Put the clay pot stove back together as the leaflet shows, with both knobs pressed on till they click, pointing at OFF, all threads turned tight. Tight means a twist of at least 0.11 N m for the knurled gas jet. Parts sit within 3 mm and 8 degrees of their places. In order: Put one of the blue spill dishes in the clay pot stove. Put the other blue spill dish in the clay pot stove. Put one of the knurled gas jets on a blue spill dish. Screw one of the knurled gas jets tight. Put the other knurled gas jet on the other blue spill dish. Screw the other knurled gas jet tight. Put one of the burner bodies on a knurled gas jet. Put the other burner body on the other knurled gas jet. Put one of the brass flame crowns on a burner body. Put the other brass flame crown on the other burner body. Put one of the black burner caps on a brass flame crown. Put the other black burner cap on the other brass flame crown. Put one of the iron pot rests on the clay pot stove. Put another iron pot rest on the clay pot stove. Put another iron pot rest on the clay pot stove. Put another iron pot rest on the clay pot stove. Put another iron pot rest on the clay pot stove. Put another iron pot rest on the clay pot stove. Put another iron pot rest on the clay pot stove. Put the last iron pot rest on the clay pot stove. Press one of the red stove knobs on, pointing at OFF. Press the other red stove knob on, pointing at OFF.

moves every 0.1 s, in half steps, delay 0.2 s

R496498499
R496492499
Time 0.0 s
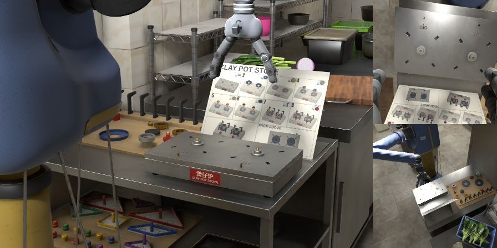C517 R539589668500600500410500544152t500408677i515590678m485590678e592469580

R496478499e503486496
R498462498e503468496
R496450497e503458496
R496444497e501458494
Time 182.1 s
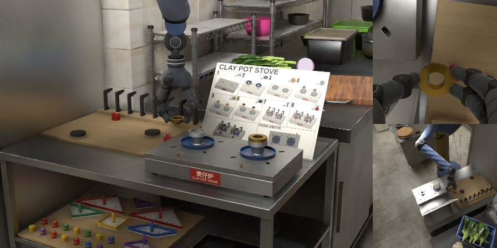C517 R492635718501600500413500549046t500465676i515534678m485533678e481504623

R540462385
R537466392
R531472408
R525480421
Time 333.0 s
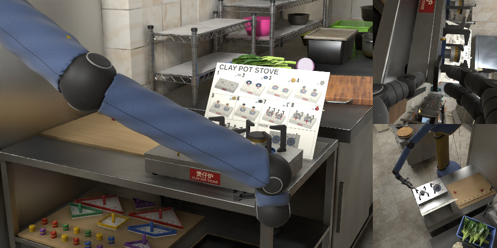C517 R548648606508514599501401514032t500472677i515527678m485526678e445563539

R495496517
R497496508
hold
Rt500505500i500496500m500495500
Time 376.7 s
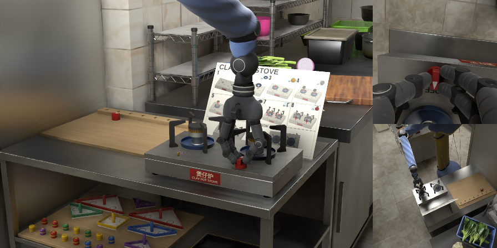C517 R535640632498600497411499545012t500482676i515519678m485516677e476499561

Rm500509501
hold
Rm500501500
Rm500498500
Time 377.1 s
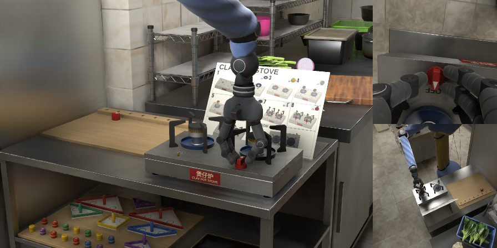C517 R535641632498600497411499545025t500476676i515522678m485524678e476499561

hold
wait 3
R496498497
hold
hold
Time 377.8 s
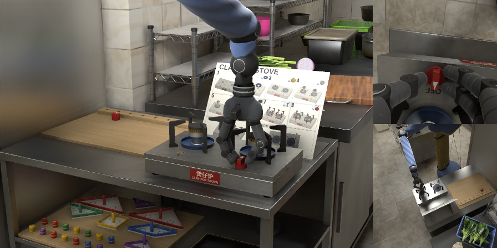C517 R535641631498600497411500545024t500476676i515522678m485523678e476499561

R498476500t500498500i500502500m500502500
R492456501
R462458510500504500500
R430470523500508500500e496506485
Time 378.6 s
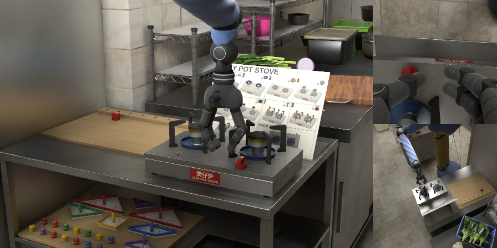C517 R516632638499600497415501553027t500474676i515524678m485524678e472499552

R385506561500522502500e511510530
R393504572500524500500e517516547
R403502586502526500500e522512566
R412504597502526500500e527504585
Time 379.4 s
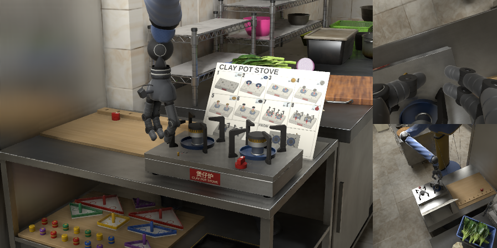C517 R475635673500600498441501581028t500474676i515524678m485524678e480501578

R453500620504530501500
R453500618504530499500
R455500616502532498500
R455500618502532500500
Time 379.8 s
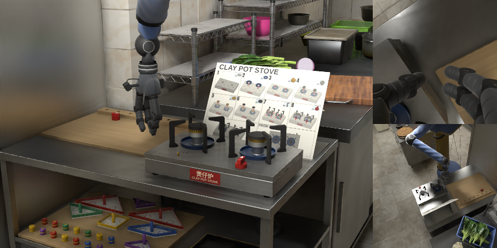C517 R463636703500600500464500593028t500474676i515524678m485524678e482498606

R455500618504532501500e488486630
R455500618504530499500e478486628
R455498618504530499500
R453502616502530498500
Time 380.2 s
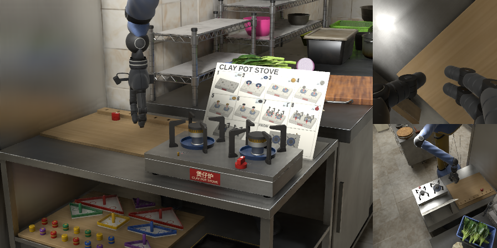C517 R454637729500600501487499599028t500474676i515524678m485524678e479495635

R455500618504530499500
R455500618504528499500e456504613
R455502616504526499500e451508616
R453500618504526499500e446514611
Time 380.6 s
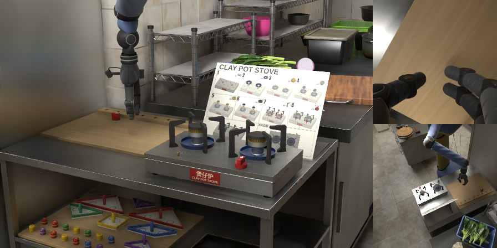C517 R445638752501600502507498600028t500474676i515524678m485525678e471496661

R455500618504526499500e441518606
R455498618504524499500e435520603
R456504614502520500500e428522600
R456506611502518500500e424528597
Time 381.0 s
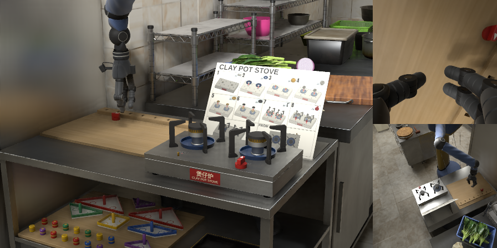C517 R436639779502600504526496596028t500474676i515524678m485525678e458498684

R462508601504516499500e427532588
R466516586502512498500e427534576
R474520565502508498500
R480526548502506498500
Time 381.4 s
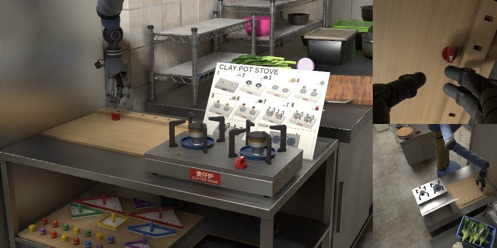C517 R428642801502600503537496593028t500474676i515524678m485525678e442503703

R490528523
R497522508
R498510500
hold
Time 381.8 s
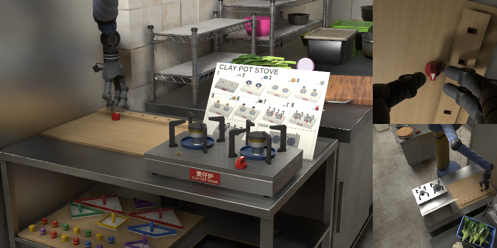C517 R425648808502600504540496592028t500474676i515524678m485525678e435508709

R498496498
hold
hold
hold
hold
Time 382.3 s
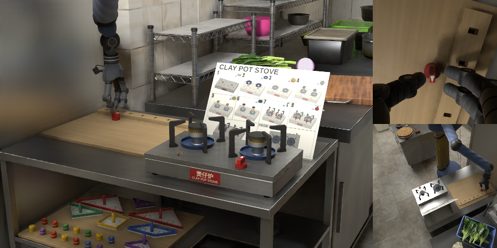C517 R425649808502600504540495592028t500474676i515524678m485525678e435509709

R499494496
hold
hold
hold
R497512495t500504500i500496500m500496500
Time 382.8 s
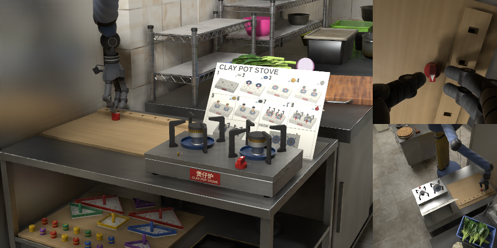C517 R425649808502600504540495592028t500474676i515524678m485525678e435509709

R495526495500498500500t500505500
R495528495i500496500m500496500
R498518498t500505500i500496500m500495500
R499508496t500505500i500496500
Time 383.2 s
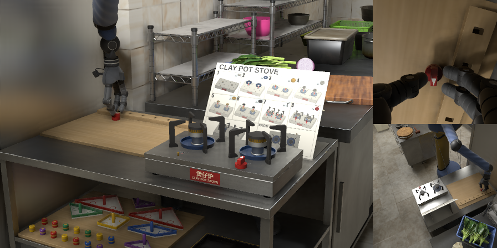C517 R425654808502600504539495592019t500479676i515521678m485521678e434512709

Ri500496500m500495500
Rt500505500i500496500m500495500
Rt500505500i500496500m500495500
Rt500499500i500495500m500495500
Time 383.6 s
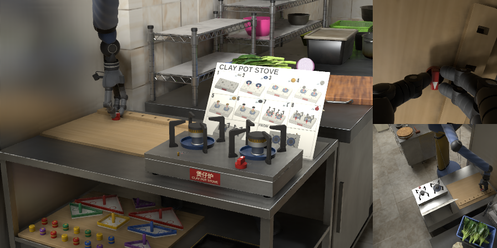C517 R425655807502600504539495592010t500484677i515517678m485516678e434513709

Rt500504498i500497499m500497499
R499494496t500511495i500492497m500492497
R502476488500498500500t500519491i500489494m500488494e505488497
R510458475500496500500t500520491i500487494m500487494e521474485
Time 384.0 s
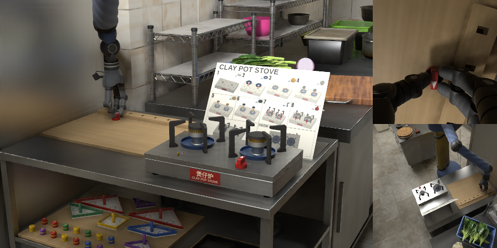C517 R425655807502600504539495592008t500484677i515515678m485514678e434513709

R525450443500490500500t500520491i500487494m500486494e549466457
R539452409500484500500i500487495e574466429
R550458386500478500500e583464412
R551462382498474500500e575468409
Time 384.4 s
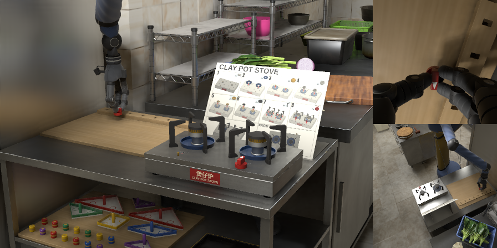C517 R431645793502600505530494595006t500485676i515514677m485514678e446504698

R551464381498468500500e572472404
R551466381498466500500e566472401
R553464381496464501500
R553464381496462501500
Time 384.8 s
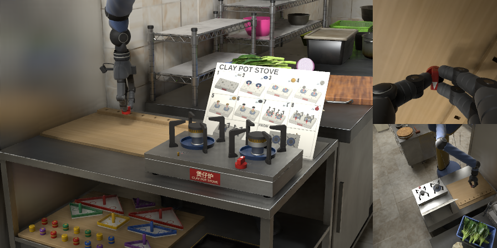C517 R443637768502600506507494600006t500485676i515514677m485514678e463496675

R553468381496460501500
R553466381498460502500
R553464381498460500500
R554466379498458500500
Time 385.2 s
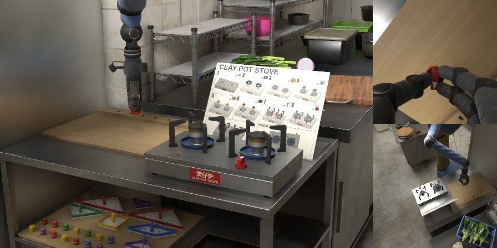C517 R453631746500600505481495598006t500485676i515514677m485514678e476493648

R551466382498458502500
R550468386498460502500
R550466386498462500500
R553466383498462500500
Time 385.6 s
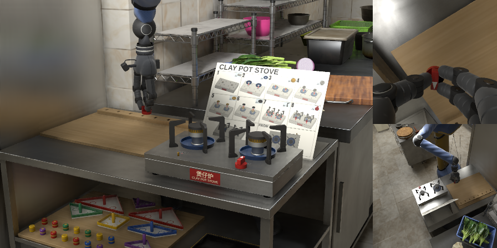C517 R465625720498600505452495588006t500485676i515514677m485514678e482495618

R553464381498462500500e498524374
R553466381498464500500e490530373
R553468383498466502500e484528382
R553472383498468502500e479524389
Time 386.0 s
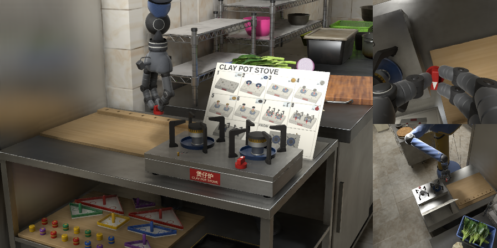C517 R477618695497600504430495571006t500485676i515514677m485514678e481501588

R551490382498472500500e476518397
R548512388498476500500e476512411
R538542411498482500500e483504443
R526566439500490500500e491500470
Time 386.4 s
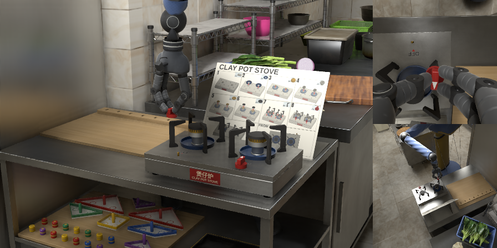C517 R489618668495600503415494552006t500485676i515514677m485514678e476505564

R515570468e502486502
R506562485500498498500e509478522
R501546494
R496530497
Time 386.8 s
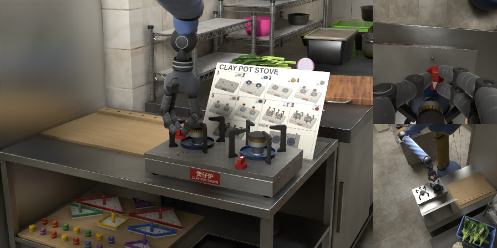C517 R493631661495600503413494549006t500485676i515514677m485514678e475503562

R496512497
R496502497500500500500
R498498498
hold
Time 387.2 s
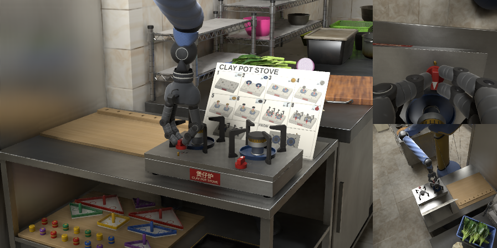C517 R492636661495600503413495549006t500485676i515514677m485514678e476502563

hold
hold
R496496499
R496496501
hold
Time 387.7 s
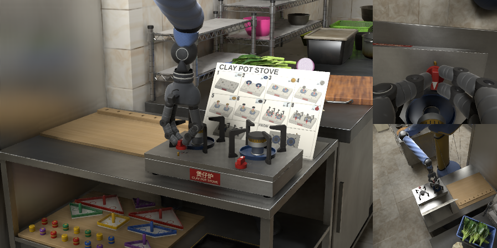C517 R492636661495600503413495549006t500485676i515514677m485514678e476502563

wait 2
R496498497
R495498493498500498500
R491496491
R492496489498498498500
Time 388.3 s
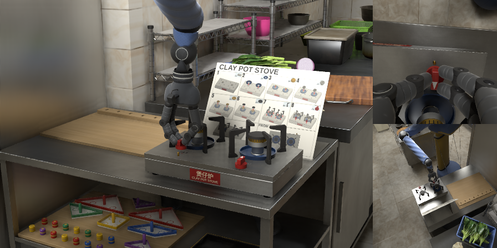C517 R492636661496600502413495549006t500485676i515514677m485514678e476502563

R492496489498498498500
R491498491
R493498491498500498500
R494498489
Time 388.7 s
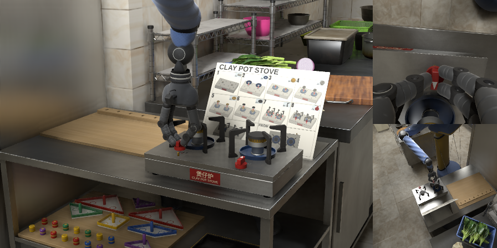C517 R491636659497600501413497548006t500485676i515514677m485514678e476501562

R493498491498498498500
R495502495
R496506499
R498508500
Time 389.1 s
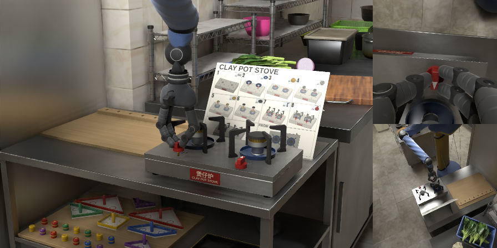C517 R490636657499600500412499548006t500485676i515514677m485514678e476501562

R498508498
R496508497e502510511
R496508499
R498506500
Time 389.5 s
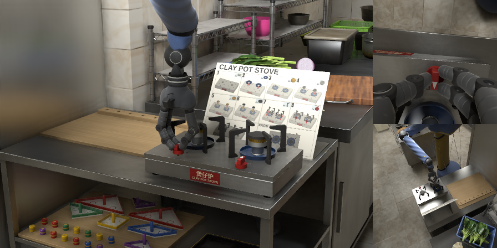C517 R490639657499600499412499548006t500485676i515514677m485514678e476502563

R498506498
R498508498
R498512498
R498518498
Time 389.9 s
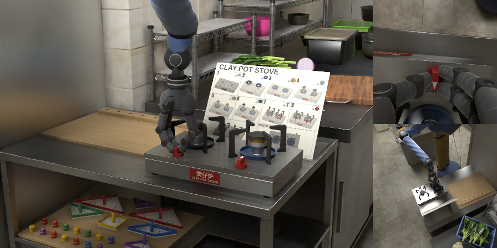C517 R490640657499600500412499548006t500485676i515514677m485514677e476502563

R498518498
R500498500
hold
hold
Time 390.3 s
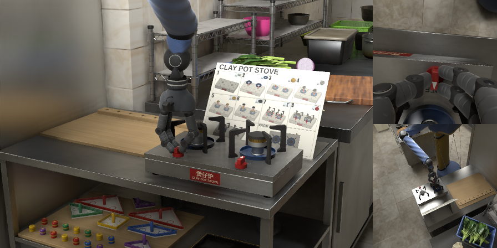C517 R490640657499600500412499548006t500485676i515514677m485514677e476502563

hold
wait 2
R498496500
hold
hold
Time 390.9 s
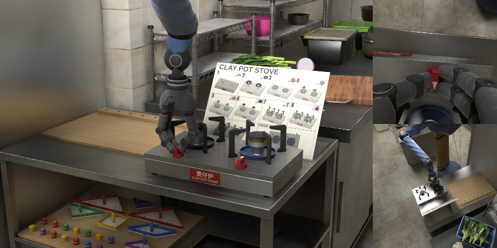C517 R490640657499600500412499548006t500485676i515514677m485514677e476502563

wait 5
Rt500513494i500490496m500490496
R498498500t500504499i500497499m500497499
R498500500t500499500i500501500m500501500
Rt500498500i500502500m500502500
Rt500497500i500504500m500504500
Rt500495500i500505500m500505500
Rt500493500i500508501m500508501
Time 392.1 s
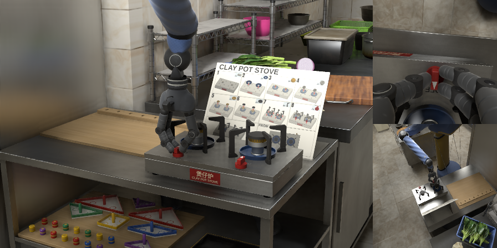C517 R490640657499600500412499548010t500483677i515516677m485515677e476501563

Rt500495500i500505501m500509502
hold
Rm500502500
Rm500499500
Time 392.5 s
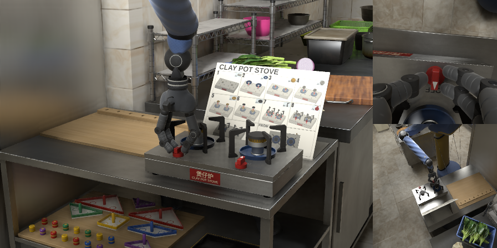C517 R490641657499600500412499548024t500476677i515523678m485524678e476501564

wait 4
R498498498
hold
hold
R498492498
R498476498
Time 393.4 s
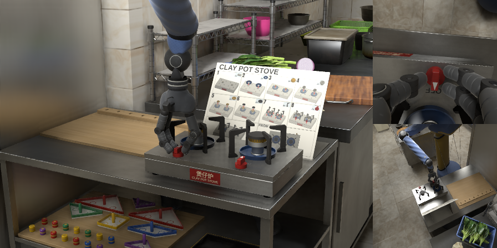C517 R490641657499600500412499548024t500476677i515523678m485523678e476501564

R496452497
R496424497e492498474
R496406497t500496500i500504500m500504500e490500472
R495404495t500487500i500512500m500512500e493478479
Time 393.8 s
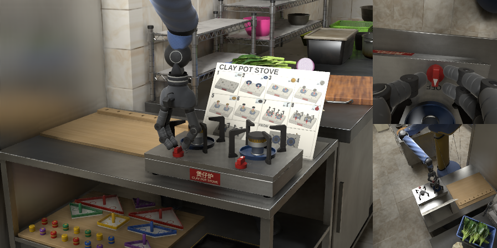C517 R490631657499600500412499548024t500476677i515523678m485523678e475501559

R493408493t500480500i500520500m500520500e498450488
R487422482498500498500t500476500i500524500m500524500
R480432471
R477446464e488426474
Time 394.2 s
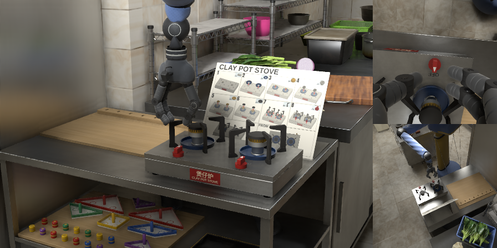C517 R489614656499600501412499548052t500462677i515536678m485536679e473494553

R478462462e490414486
R477474466e490426488
R482480475e490458486
R490490486
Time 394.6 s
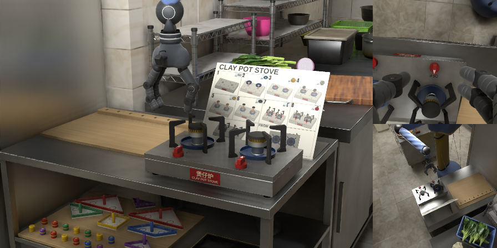C517 R485605648500600500412500548079t500449677i515550678m485550678e470482547

R496496497
hold
hold
hold
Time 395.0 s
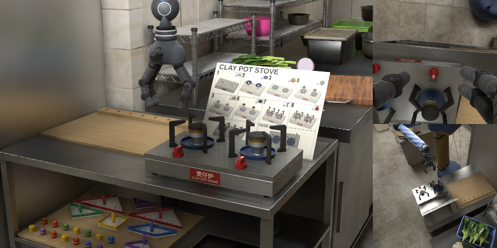C517 R484603646500600500412500548079t500448677i515550678m485550678e469480546

hold
hold
hold
hold
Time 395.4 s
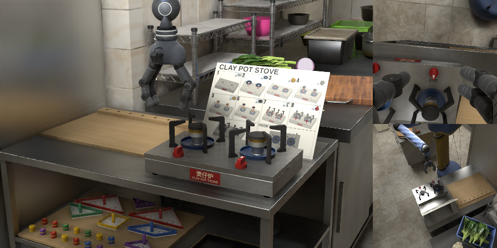C517 R484603646500600500412500548079t500448677i515550678m485550678e469480546

hold
hold
hold
hold
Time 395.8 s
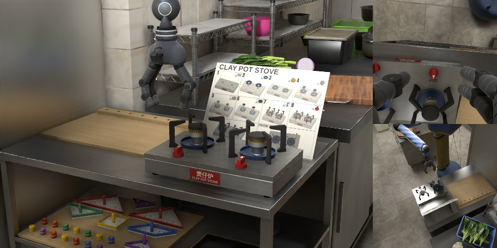C517 R484603646500600500412500548079t500448677i515550678m485550678e469480546

done
